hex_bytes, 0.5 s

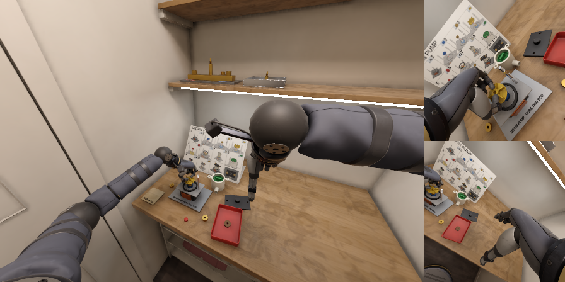R 114 270 283, 0 100 0, 38 0 93, 96, tips 15 -12 123, 21 106 124, 4 106 125, -13 107 122, -28 104 102. L -119 532 560, 0 100 0, -73 0 -69, 7, tips 18 -31 107, 18 -61 109, 6 -45 63, -10 -43 56, -22 -42 51. Base. Camera 652, 0 48 88, 100 0 0

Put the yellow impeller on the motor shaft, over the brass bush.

8008008008008008000008008008008008008008008008008008008008008008007FF7FF92C800800800FFF800800800800800800800800800800800800800800800800800800
